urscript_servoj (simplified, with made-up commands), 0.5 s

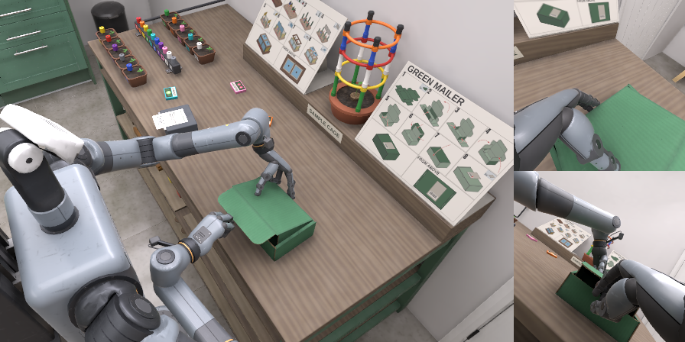R joints 35 45 -93 135 -46 -83 96, 387 27 885, 61 22 -76, 74 18 64, 6, tips 16 35 124, 25 59 125, 6 56 124, -13 40 67. L joints 40 32 -26 99 66 -89 50, 572 51 893, -49 -45 -75, -87 23 44, 96, tips 18 8 123, 29 -108 123, 6 -108 125, -13 -40 67. Torso joints 588. Base. Camera 144 -531 1819, 35 56 -75, 86 -51 2
right: servoj([0.6084, 0.7923, -1.6144, 2.3536, -0.8059, -1.4465, 1.6760])
right: rq_move(238)
right: set_thumb([0.016, 0.035, 0.124])
right: set_index([0.025, 0.059, 0.125])
right: set_middle([0.006, 0.056, 0.124])
right: set_ring([-0.013, 0.040, 0.067])
left: servoj([0.6929, 0.5512, -0.4622, 1.7222, 1.1450, -1.5483, 0.8756])
left: rq_move(0)
left: set_thumb([0.018, 0.008, 0.123])
left: set_index([0.029, -0.108, 0.123])
left: set_middle([0.006, -0.108, 0.125])
left: set_ring([-0.013, -0.040, 0.067])
set_torso([0.588])
set_base([0.000, 0.000, 0.0000])

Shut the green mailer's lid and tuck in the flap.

right: servoj([0.6539, 0.7938, -1.5566, 2.3091, -0.7073, -1.3923, 1.6846])
right: rq_move(229)
right: set_thumb([0.017, 0.035, 0.124])
right: set_index([0.024, 0.059, 0.125])
right: set_middle([0.006, 0.063, 0.125])
left: servoj([0.7841, 0.5069, -0.4424, 1.5502, 1.2666, -1.6535, 0.9138])
left: rq_move(25)
left: set_thumb([0.016, 0.007, 0.122])
left: set_index([0.029, -0.106, 0.124])
left: set_middle([0.006, -0.105, 0.125])
set_torso([0.589])
